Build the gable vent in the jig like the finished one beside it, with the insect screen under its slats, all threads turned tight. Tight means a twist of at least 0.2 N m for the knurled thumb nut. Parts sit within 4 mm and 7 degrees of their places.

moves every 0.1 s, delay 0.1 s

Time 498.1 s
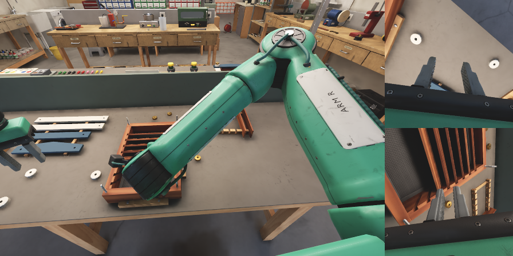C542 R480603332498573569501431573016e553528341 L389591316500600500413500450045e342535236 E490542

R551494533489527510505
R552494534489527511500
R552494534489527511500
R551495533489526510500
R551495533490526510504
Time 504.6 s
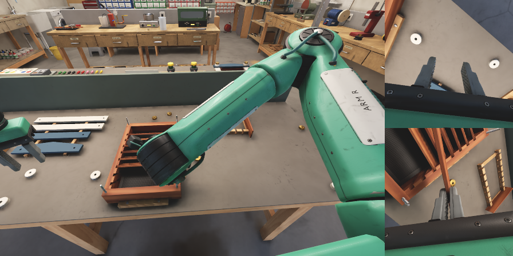C542 R489599326504577563516437576005e563528341 L389591316500600500413500450045e342535235 E490542

R468507471507483494500e443481484
R480517484503490497500
R492526497501496499500
R499529504
R501519504
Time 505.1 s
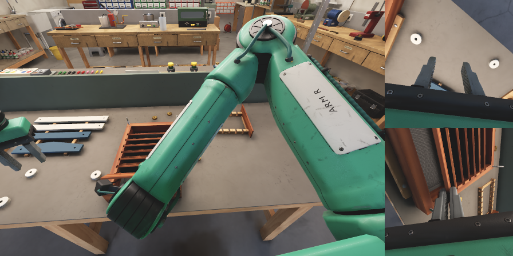C542 R476607316496571570494430571005e536523335 L389591316500600500413500450045e342535236 E490542

hold
R501499498
hold
hold
hold
hold
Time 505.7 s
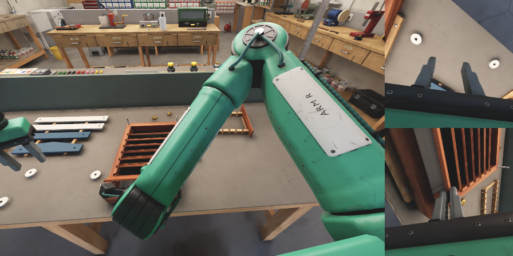C542 R476611317496571570495430571005e535526336 L389591316500600500413500450045e342535236 E490542

R502499500
hold
hold
hold
R501501504500499502500
R501504509501498503500
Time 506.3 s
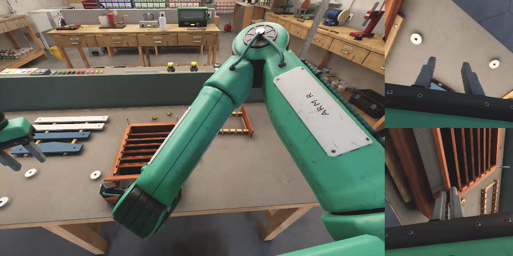C542 R476611317495571570495430571005e535526336 L389591316500600500413500450045e342535236 E490542

R502505510501499503500
R502505507
R501504502500501502500
R502504499500502502500
R503503500
